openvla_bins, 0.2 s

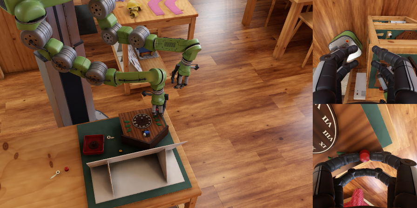R 19 43 1634, 7 71 70, 24 -70 68, 13, tips 18 -14 130, 18 15 130, -18 5 130, -18 -5 130. L 118 -114 1690, -27 71 65, 28 70 -66, 27, tips 18 21 147, 18 -22 146, -18 -22 146, -18 22 146. Base. Camera 1277, 3 -69 -72

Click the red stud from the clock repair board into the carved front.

128 130 130 128 128 128 0 128 128 128 128 128 128 128 128 128 128 128 128 128 128 128 128 128 128 55 128 128 128 128 128 128 128 128 128 128 128 128 128 128 128
